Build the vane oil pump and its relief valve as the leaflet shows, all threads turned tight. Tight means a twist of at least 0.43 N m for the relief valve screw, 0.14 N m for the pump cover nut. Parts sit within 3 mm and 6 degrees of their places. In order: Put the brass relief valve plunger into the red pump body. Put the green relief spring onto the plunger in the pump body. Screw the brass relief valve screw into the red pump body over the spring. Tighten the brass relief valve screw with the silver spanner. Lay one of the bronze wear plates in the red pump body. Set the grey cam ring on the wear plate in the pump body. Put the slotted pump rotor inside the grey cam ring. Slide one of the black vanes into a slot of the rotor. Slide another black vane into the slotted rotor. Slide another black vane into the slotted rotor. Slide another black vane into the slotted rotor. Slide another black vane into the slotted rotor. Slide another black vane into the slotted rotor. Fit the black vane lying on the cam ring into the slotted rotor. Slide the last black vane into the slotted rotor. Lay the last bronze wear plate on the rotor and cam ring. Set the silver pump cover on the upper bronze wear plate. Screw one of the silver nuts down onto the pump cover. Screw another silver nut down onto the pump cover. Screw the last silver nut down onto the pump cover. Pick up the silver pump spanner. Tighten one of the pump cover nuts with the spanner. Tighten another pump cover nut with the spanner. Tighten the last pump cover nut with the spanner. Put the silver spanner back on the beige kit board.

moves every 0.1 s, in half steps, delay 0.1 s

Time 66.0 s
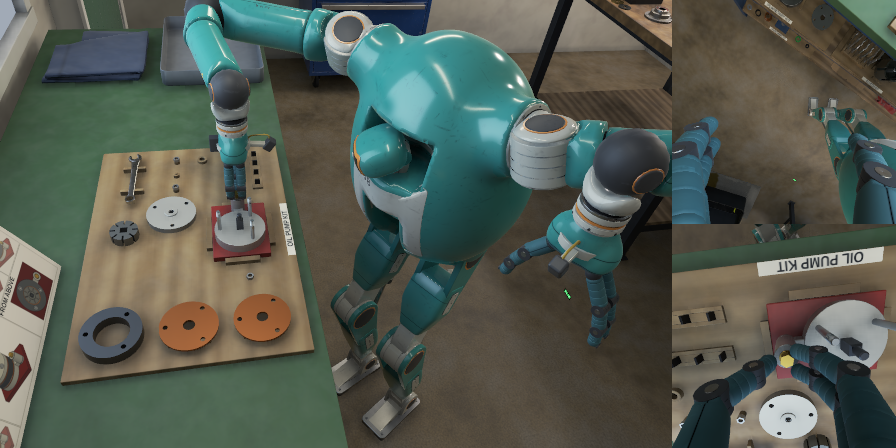C545 R461686461500600499531499405013t500484646i512514647m488514647e439623533 L586641360500600500434500576126t500575645i512426647m488426647e657595379

R498500500500396500500
R498498500500396502500
R500500500500398502500
R500500498500396500500
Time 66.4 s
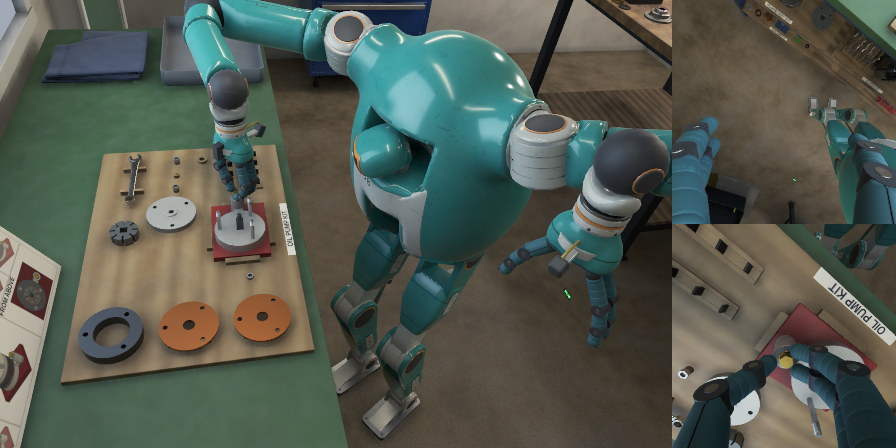C545 R461686461500600499588500453013t500484646i512514647m488514647e439623532 L586641360500600500434500575126t500575645i512426647m488426647e657595379

R500502498500396500500
R500502498500396500500
R500502498500418502500e500496498
R500500498500462502500
